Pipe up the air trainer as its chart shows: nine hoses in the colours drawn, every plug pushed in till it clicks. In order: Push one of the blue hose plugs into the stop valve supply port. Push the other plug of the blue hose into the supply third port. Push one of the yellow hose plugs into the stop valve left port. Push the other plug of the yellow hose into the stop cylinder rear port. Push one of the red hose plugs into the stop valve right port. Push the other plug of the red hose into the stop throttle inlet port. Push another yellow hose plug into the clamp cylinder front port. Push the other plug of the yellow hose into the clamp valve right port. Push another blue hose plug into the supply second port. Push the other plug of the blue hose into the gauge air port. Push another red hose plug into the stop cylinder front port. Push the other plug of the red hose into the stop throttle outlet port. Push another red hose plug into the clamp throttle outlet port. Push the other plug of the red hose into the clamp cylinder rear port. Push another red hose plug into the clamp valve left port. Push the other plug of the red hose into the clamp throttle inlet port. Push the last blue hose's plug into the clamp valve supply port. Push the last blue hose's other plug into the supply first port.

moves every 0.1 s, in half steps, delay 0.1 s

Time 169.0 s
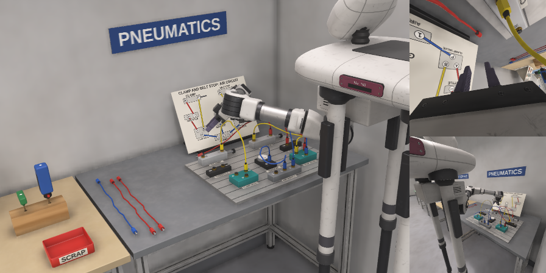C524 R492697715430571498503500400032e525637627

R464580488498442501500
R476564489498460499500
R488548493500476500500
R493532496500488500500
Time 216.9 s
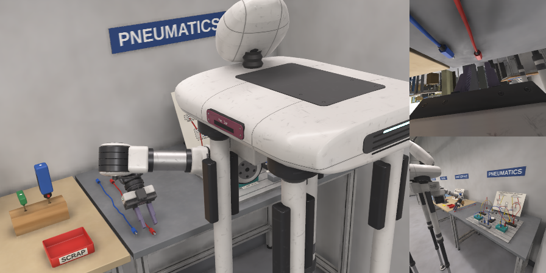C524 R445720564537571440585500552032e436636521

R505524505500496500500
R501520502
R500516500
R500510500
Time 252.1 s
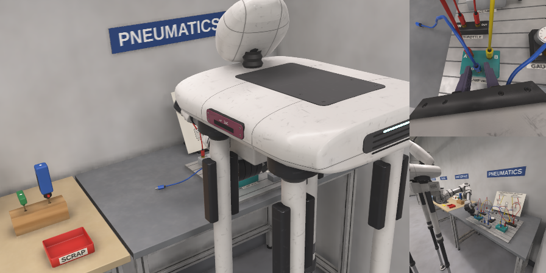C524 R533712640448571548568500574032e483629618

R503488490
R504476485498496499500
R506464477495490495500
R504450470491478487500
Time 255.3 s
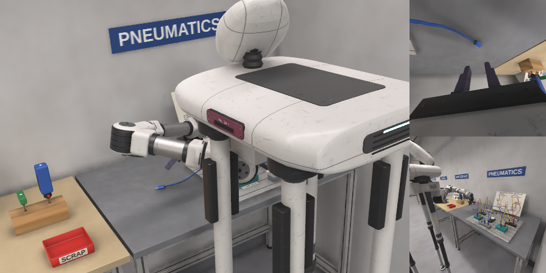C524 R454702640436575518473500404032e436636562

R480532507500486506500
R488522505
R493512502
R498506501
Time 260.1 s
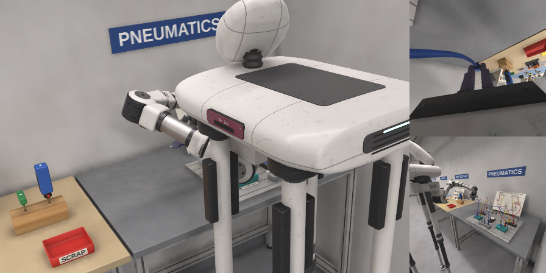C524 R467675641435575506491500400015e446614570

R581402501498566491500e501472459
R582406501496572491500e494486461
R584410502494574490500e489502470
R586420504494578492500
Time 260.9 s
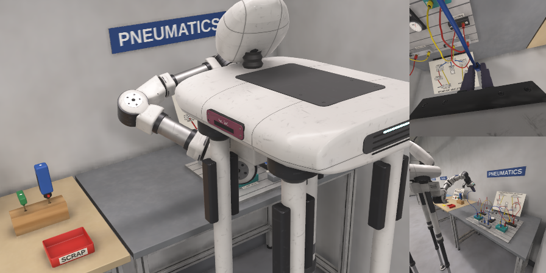C524 R503640641478584549408499461015e444615564

R589468509490588497500e503534550
R585480508488586499500e512528557
R581490507485586502500
R577502508484586506500
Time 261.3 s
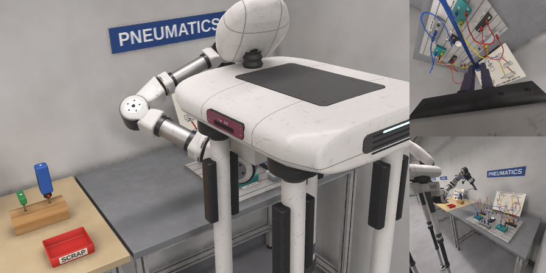C524 R522634643510589545403500523015e446621577

R572514509483586508500
R568524508484586512500
R564530507485584517500
R561540506486582523500e561486568
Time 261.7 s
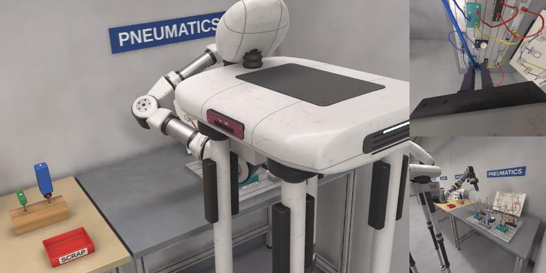C524 R537638644525594521436500577015e455626595

R556548507488580530500e570476564
R551558503490576539500e576480564
R546568500494572546500e581464553
R542578499501568552500e584454543
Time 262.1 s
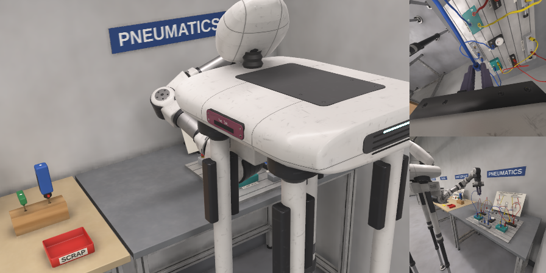C524 R549649645507600501488500599015e471621607

R536584497506564555500
R533590499512560555500
R531594500517554552500
R528596497519548544500
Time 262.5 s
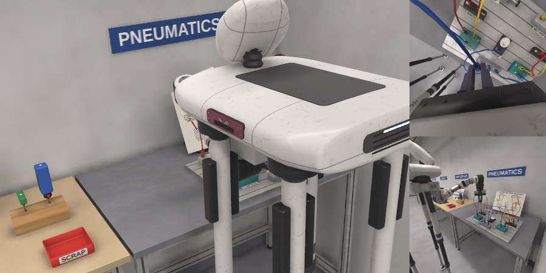C524 R556665645474596509530500596015e485616614

R524598496521544539500
R519600497521536530500
R515600498518530525500
R511592497516522519500
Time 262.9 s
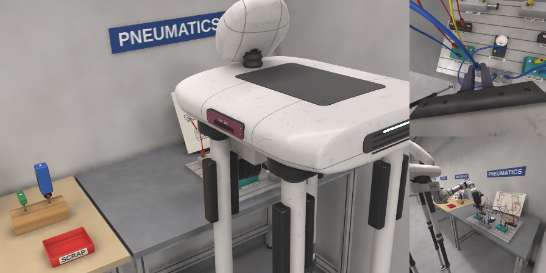C524 R561686645453581534558500581015e500618621

R509582498513516514500
R506564500508510508500
R502546499505506505500
R501528498
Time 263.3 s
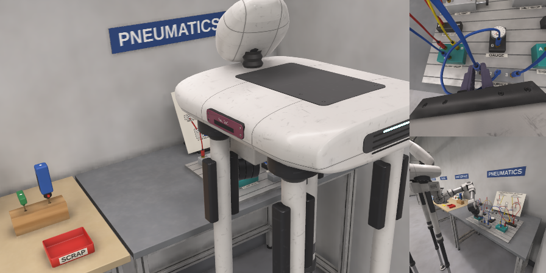C524 R563704645449571548568500573015e511626626

R501518498
hold
hold
hold
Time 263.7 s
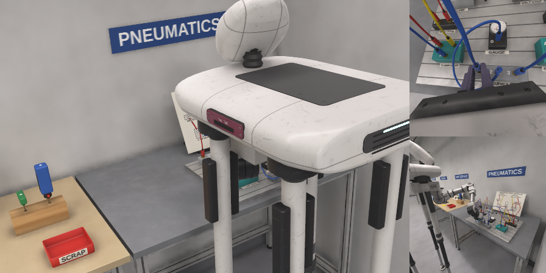C524 R563707645449571549569500572015e512628627

R500500500
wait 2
R502506501500502500500
R504510501
R504514501
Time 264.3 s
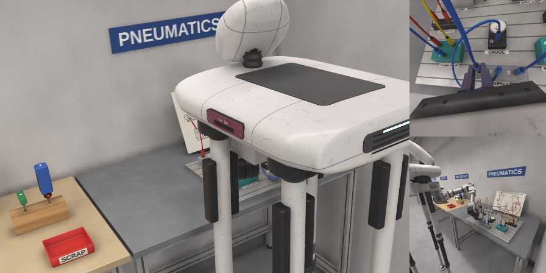C524 R563708645449571549569500572015e512628627

R502516501
R500516500
R500514500
R500510500
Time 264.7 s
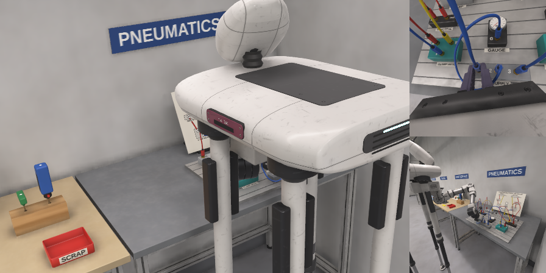C524 R563711645449571549569500572015e513629627

hold
hold
R500508500
R500510500e504496499
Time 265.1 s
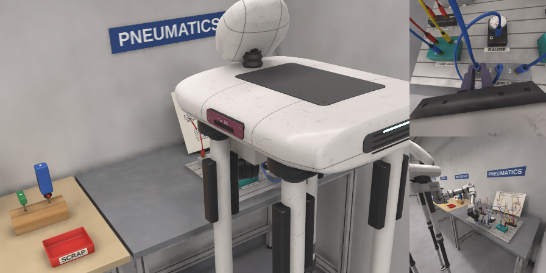C524 R563712645449571549569500572015e513630628

R500516500e511490499
R500522500e513492499
R500528500e506502502
R500530500
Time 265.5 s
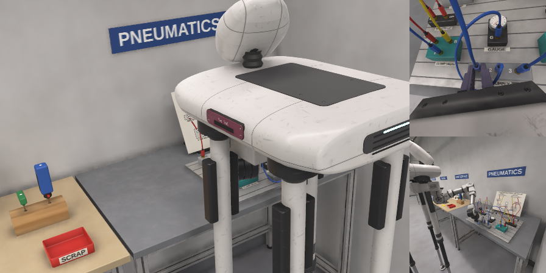C524 R563713645449569550569499572015e515628627

R500518500
R500510500
R500504500
R500498500
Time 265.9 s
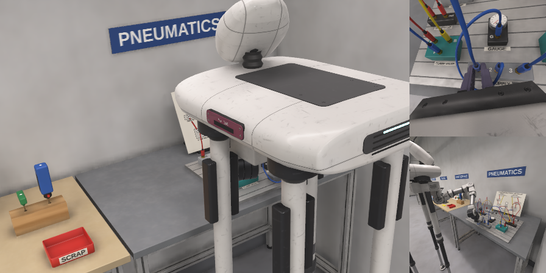C524 R563713645448570550569500572015e516628627

R500496500
hold
hold
R500498500500500500520
R500500500
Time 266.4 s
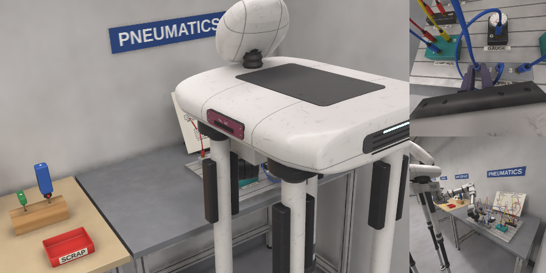C524 R563713645450571549569500572015e515627627

hold
hold
R503496497
R508488494
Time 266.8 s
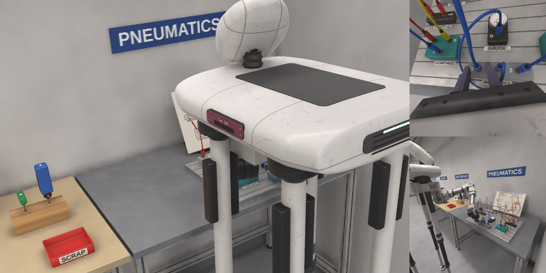C524 R563713645449571549569500572035e515627627

R514474487
R519460482
R521442477
R523428475499500498500
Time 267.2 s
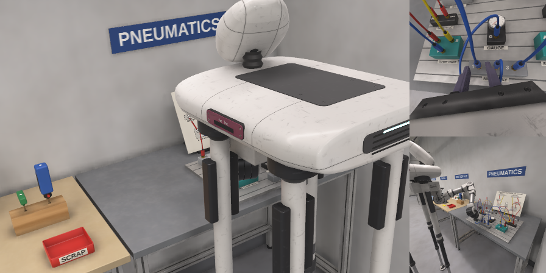C524 R566708642449571549569500572035e516625626

R522416471497500497500
R521412468495498497500
R523412461495498495500
R525416453493500494500
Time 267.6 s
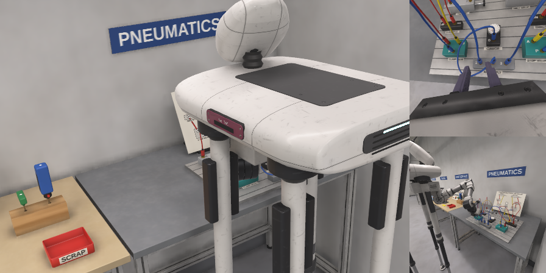C524 R571689635451574547569500572035e516613622

R524426448493500494500
R521440452493500494500
R516458463495500497500
R511474476497498497500
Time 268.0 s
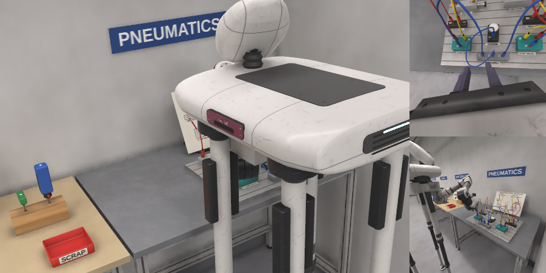C524 R576675626455578544570499572035e517608619

R505488489
hold
hold
hold
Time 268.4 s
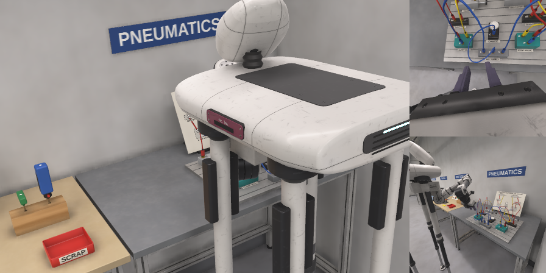C524 R577671622456579543569500572035e517606618

hold
hold
hold
hold
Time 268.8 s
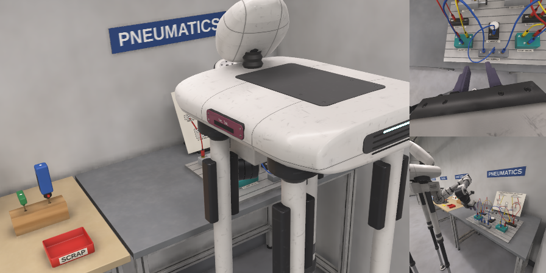C524 R577671622456579543569500572035e517606618

hold
hold
hold
hold
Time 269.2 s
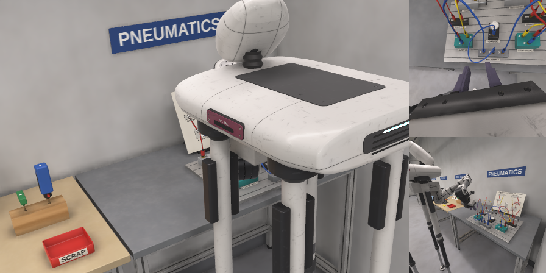C524 R577672623456579543569500572035e517606618

done
